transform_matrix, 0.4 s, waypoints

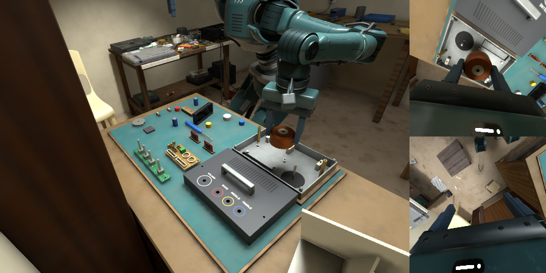R 357 -214 307, 0 0 -100, 0 100 0, 110. L 218 633 129, 1 -1 -100, 68 -73 1, 60. Base. Camera 501 1058 477, -16 -80 -58, -97 24 -6
right matrix: -1.000 -0.001 0.001 0.357 -0.001 1.000 0.001 -0.214 -0.001 0.001 -1.000 0.307; gripper: 0.110
left matrix: 0.735 0.678 0.009 0.218 0.678 -0.735 -0.005 0.633 0.003 0.010 -1.000 0.129; gripper: 0.060
base: 0.000 0.000 0.000

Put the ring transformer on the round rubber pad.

right matrix: -1.000 0.000 0.000 0.357 0.000 1.000 0.001 -0.215 0.000 0.001 -1.000 0.307
left matrix: 0.907 0.421 0.004 0.202 0.421 -0.907 0.003 0.683 0.005 -0.001 -1.000 0.110; gripper: 0.048
